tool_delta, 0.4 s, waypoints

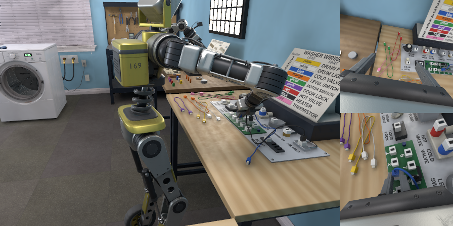R 353 457 1075, -12 77 63, 98 0 19, 17. L 219 202 1488, 71 70 6, 9 0 -100, 110. Base. Camera 515, 0 39 92, 100 0 0

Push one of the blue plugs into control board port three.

R493499511500500500483 L501500500 B500500500
